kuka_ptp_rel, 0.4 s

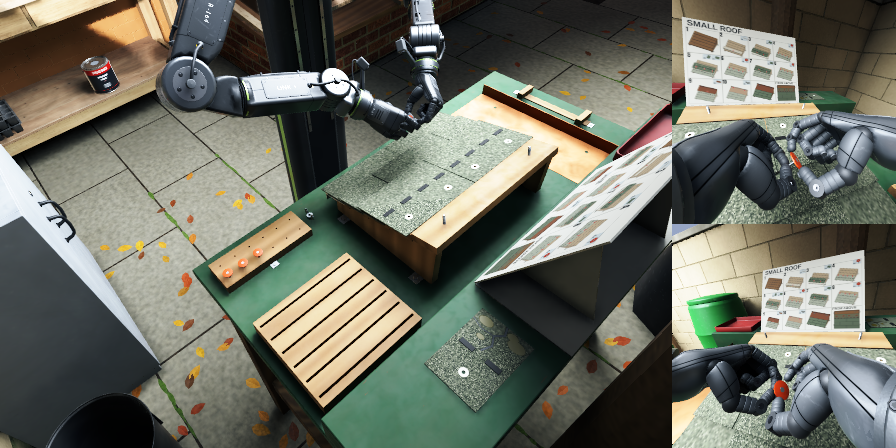R joints 25 52 -84 123 -27 -34 132, 343 -34 992, 4 75 -66, 100 -2 3, 14, tips 14 21 90, 14 58 92, 6 36 62, -8 34 55, -17 33 50. L joints -11 23 -40 119 7 -38 64, 344 -29 984, 1 -73 -68, -100 -1 0, 0, tips 15 -32 90, 16 -43 92, 5 -37 54, -9 -35 49, -18 -34 44. Torso joints 926. Base. Camera 899 -661 1625, -53 37 -76, 64 76 -8

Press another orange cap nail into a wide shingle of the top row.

R: GRIP(6.3)
R: SET_thumb({thumb_x 0.8, thumb_y 5.3, thumb_z -0.9})
R: SET_index({index_x 0.2, index_y -5.0, index_z 0.1})
